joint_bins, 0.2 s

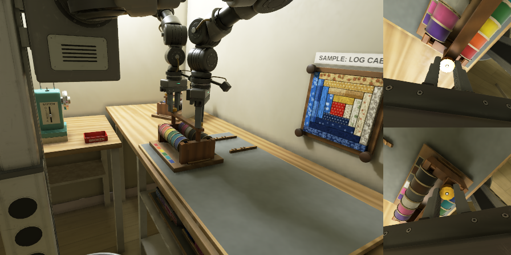R joints 100 16 -117 124 -65 -5 59, 402 -130 974, 0 0 -100, -70 -72 0, 25. L joints 106 6 -125 117 -53 0 -58, 418 89 974, 0 0 -100, -96 -28 0, 25. Torso joints 825. Base. Camera -30 -771 1206, 51 81 -31, 85 -52 4

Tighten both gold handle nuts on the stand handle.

125 129 133 128 122 127 213 35 130 126 125 129 132 128 47 38 128 128 128 128
